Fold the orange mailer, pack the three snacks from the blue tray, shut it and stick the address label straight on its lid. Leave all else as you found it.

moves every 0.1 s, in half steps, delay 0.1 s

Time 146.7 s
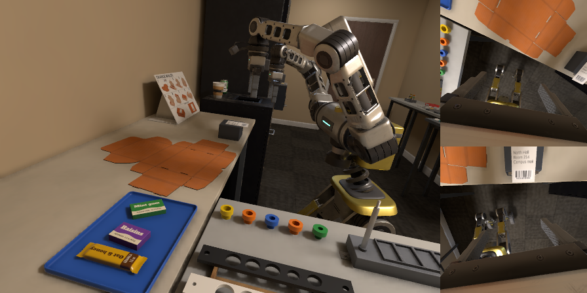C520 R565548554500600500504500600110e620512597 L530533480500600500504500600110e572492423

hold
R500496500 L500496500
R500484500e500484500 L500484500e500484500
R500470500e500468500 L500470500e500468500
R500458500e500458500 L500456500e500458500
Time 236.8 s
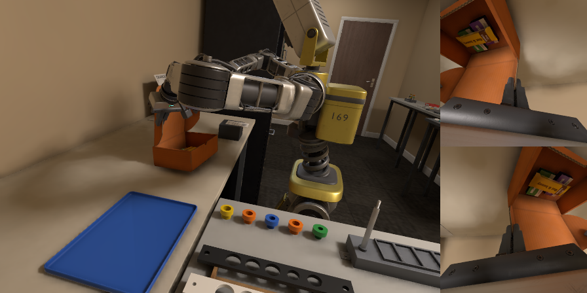C520 R476562518443582500500500400002e550503574 L452562462459582541429499430002e490514370

R492510481499570497500 L515510518499432495500
R492510486499564497500 L510510518499440495500
R493510491501550498500 L508510514498454496500
R495510497501530498500 L505510508498472496500
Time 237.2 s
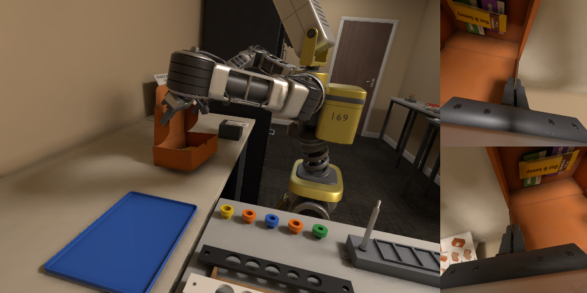C520 R475562514448582525457500410002e538501562 L454562465445581520466500406002e483511383

R496510502499514497524 L502510504499488495524
hold
hold
hold
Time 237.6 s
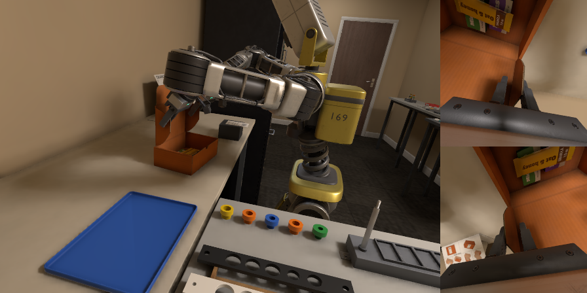C520 R475564514451582527452500412027e536501561 L455563466446583517471500404026e482511385

R517494503501484498503e519490519 L508496486500516500503
R544488508500452500500e558488558 L524488463500548500500
R558484516500432500504 L529484448500568500504
R552488527500426500500 L520486447500574500500
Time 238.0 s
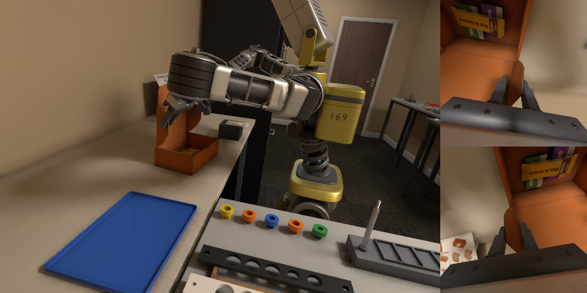C520 R482561516445583512479501402034e547500571 L459561460453583531445500417033e490513371

R533494534498428499504 L501494452500572500504
R518498539497432501500e600522558 L485498458503570499500
R508498540498434503505e587516541 L477500465504566500505
R497500540497436505500 L469502474506564501500
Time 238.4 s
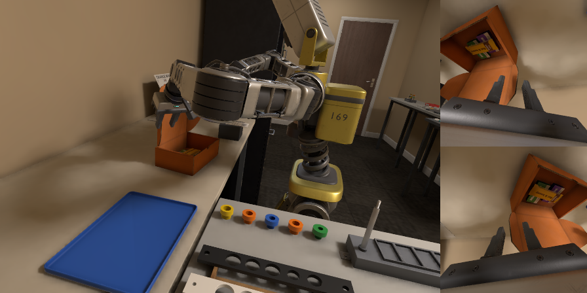C520 R488560524445582483529499404043e568504584 L457560450475582551412502453042e501518357

R486504538497438505500 L464502483508562502500
R476506537496440507508 L460504490510562503508
R470504531494438510500e495562509 L459508499510562503500
R466506529494438510517e477574503 L457510505511562502517
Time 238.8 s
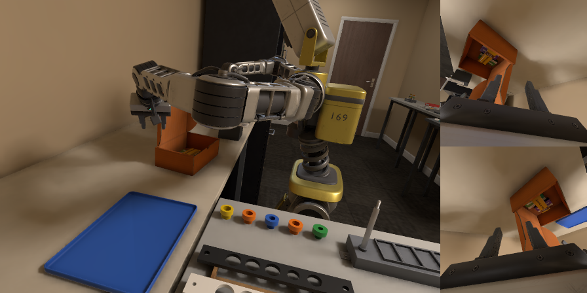C520 R483561531454578457567499426051e572514587 L448561448499578563400502496050e497520360

R456514523492438509500e451562489 L454512519513560501500
R442516512489440510500 L448514532516558500500
R447514503489454510500 L457514533513546501500
R471508501494476506500 L479508520507524500500
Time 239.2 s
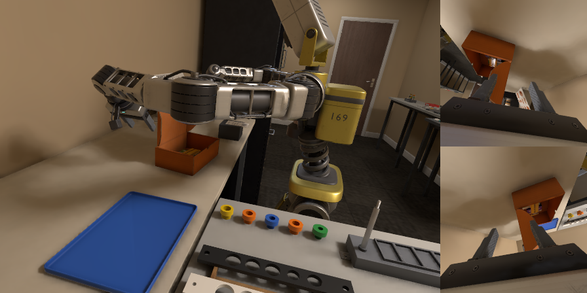C520 R473564534471572436591499458068e560525583 L439564453526571565407501536067e485523377

hold
hold
hold
hold
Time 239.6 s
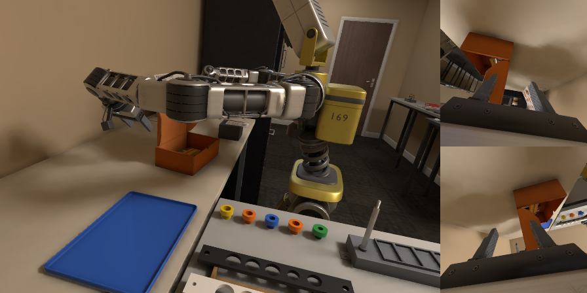C520 R472564534473571435592500461068e558525582 L438564454528570565408500539067e484524379

R499500483500498500500 L516502505499496502500
R497500466500494500500 L535500512500494500500
R504500458 L540500515500496500500
R508500463 L535500516
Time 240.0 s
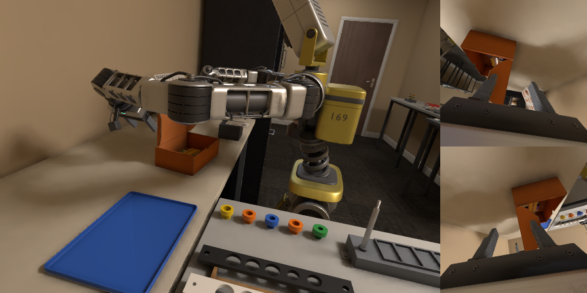C520 R472564529475571435593500464068e556525581 L444564456526571566407500536067e486524375

R509500466 L532500521
R504500463 L528498526
R499500460 L524498531
R496500460500500500489 L522500534500500500489
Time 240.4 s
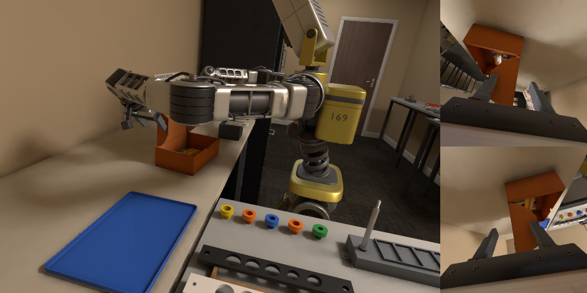C520 R473564521474571435593500464068e555525581 L450564461526571566407500536067e487524374

R498502464 L524500531
R502502466500500500488 L523500523500500500488e498494499
R498500473 L516500519e498494503
R490500478499500502484 L507500523503498499484e493498508
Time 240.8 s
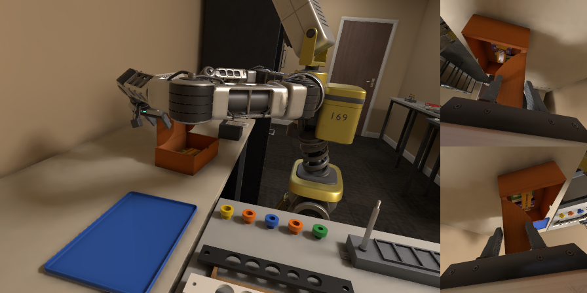C520 R473564514475572435593500464048e553524579 L454563466525571565407500536048e486523375

R483502482 L501502526e491502515
R480500483500500500475 L496502526500500500475e490500520
R478500489 L491502523e489496522
R480500495 L487502518500500500497e488502521
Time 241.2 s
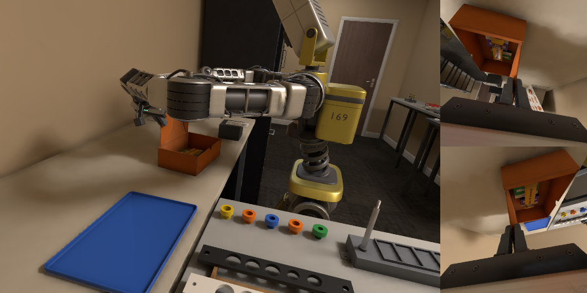C520 R469564512475572435593500464007e550524577 L453564470525571566407500536006e485523377

R484500495497500501497 Le492502516
R492500493497500501507 L498502511
R499500495 L504502509501500498500
R502502504500502500504
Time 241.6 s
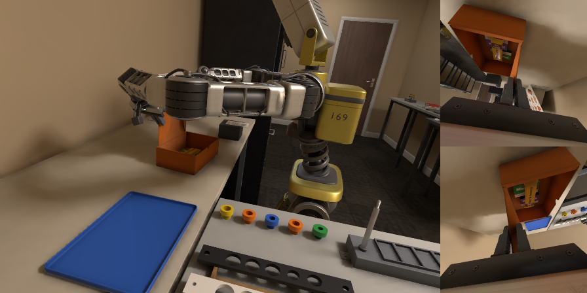C520 R467564512475571434593500464014e547525576 L452564472526571566407500536005e483523380

R511502525
R516500547
R521500569
R518494579
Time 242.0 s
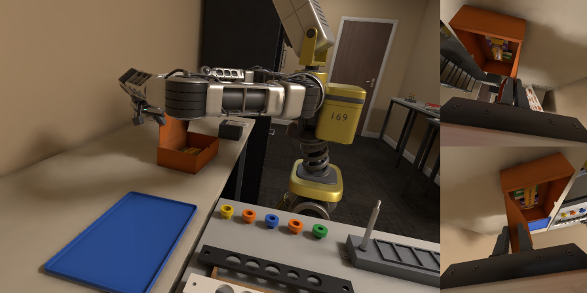C520 R471564520475571435593500464018e553525579 L452564473526570566407500536005e483523380

R487462560
R452426529502500501500
R439410484510500506500e449446465
R445410448517502510500e452434459
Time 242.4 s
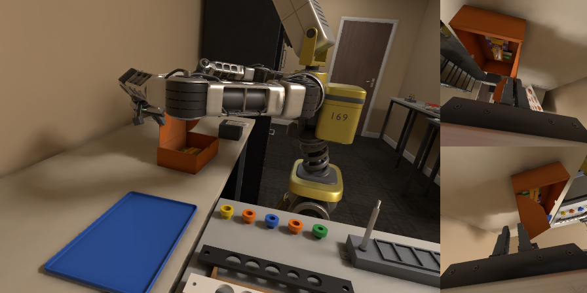C520 R464552527473572436593502464018e549519577 L452564473526571566407500536005e483523380

R452420424520502514500
R453436411520502514503
R456460399521502512500
R457478393519502511500
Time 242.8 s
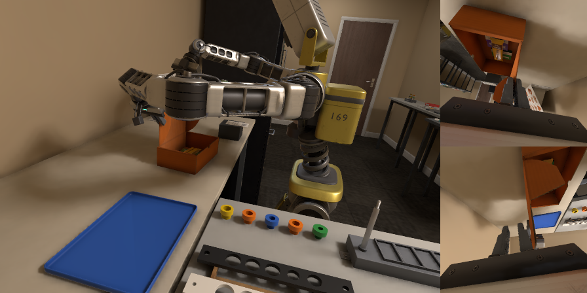C520 R454538509466578448592516464021e538508565 L452564473526571566407500536005e483523380

R462490400516502512500
R470492414514502511505
R501490444512502503500
R530484469510504495512
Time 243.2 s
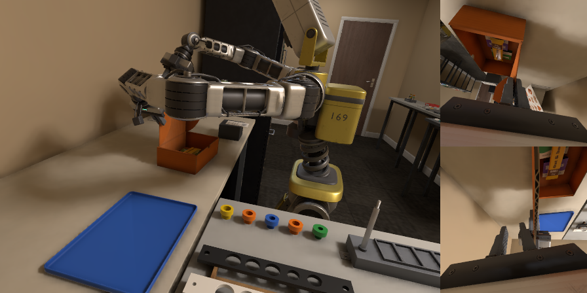C520 R449536491461581457590525465026e530502553 L452564473526570566407500536005e483523380

R542492485511504490500
R537502485510502487513
R532514486508502484500
R529524487507502481505
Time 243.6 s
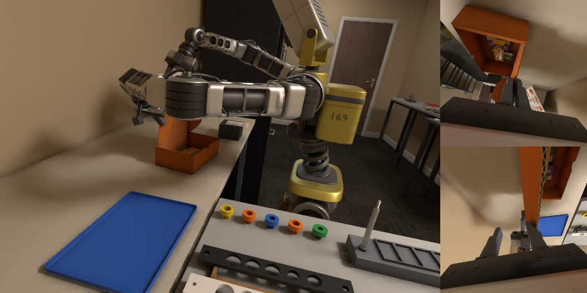C520 R456535488467587464591520464049e531497551 L453564472527571565408500538006e483523380

R527534490508502479500
R524546491508502479500e488502481
R516554496510502480500e486504477
R508556498510500480496
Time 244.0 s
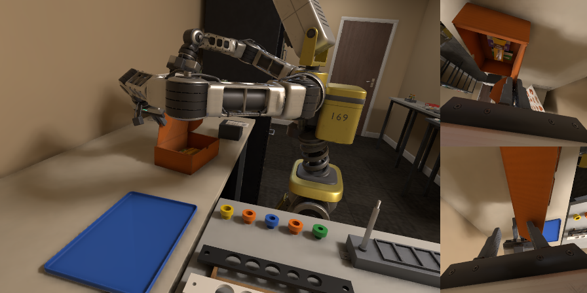C520 R461542486478593469593510463054e529497547 L453564472526571566407499538007e483523380

R504552500510500480500
R502544501509500482497 L497500501498498499508
R502534501507500488500 L498500496
R499524502506500494500 L496498491500498500503
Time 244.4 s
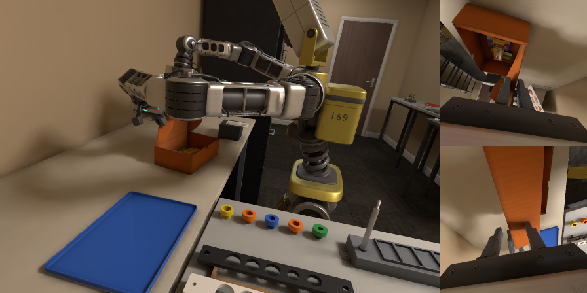C520 R461550486490596475593500464047e525500542 L452564472526571566407500537015e483523380

R499516502 L490498473
R499512502 L482500456
L471502436
L465506430500500500482
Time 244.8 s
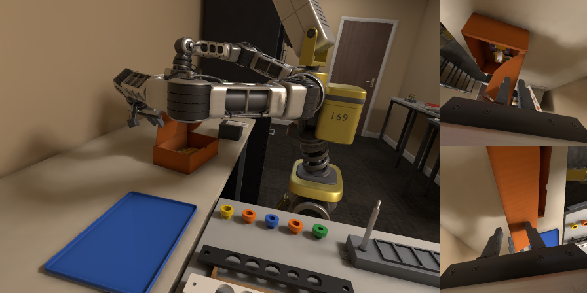C520 R462551486491597476593500463047e525500541 L449564464525571566407500536017e485524376

L453536446501500498500
L447572472504500498500
L451600503513500494500
L464606525524500491500
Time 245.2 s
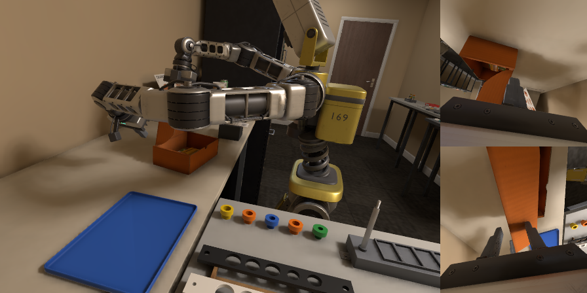C520 R462551486491597476593500463047e525500541 L439577457527567569407500536000e484531380

L490588559521500492500e484558561
L516564586515500495500e490542552
L539536594509506496500e491526541
L553520579507512497500
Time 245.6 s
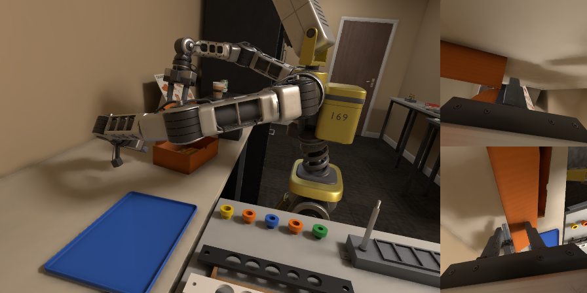C520 R462551486491597476593500463047e525500541 L441591472532556576408501538000e481541391

L557506548509520496500
L554502519512526496500
L534502502509520496500
L514500499504508498500
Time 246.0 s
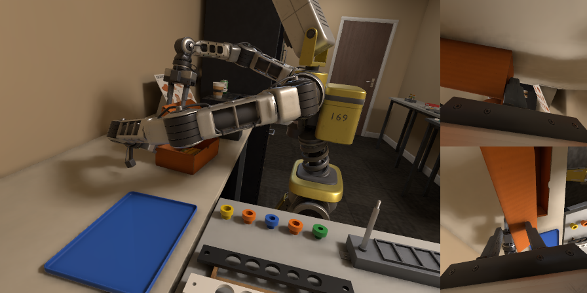C520 R462551486491597476593500463047e525500541 L451592478544550574414500551000e481544395

hold
hold
R522516499505496499495
R544526496511494497500
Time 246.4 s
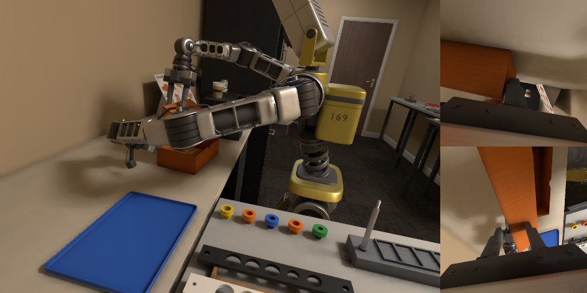C520 R463551485492597477593500464043e525500541 L451592478545550574414500552000e481544394

R551538496515496495500
R546544493516498496505
R545550492519500500500
R540554492522500506505
